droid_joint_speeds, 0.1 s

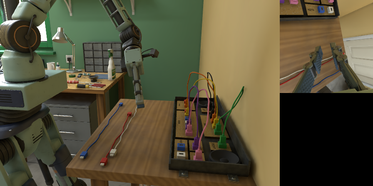R joints -58 35 -33 124 -39 40 55, 436 18 133, 23 -63 -74, 5 -75 66, 24. Torso joints 422. Base. Camera 567 -712 384, -17 94 -29, 98 17 -1

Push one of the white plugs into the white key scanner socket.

[0.39, -0.09, 0.38, 0.09, -0.16, 0.34, -1.54, 0.83, 0.000, 0.000, 0.000, 0.00]
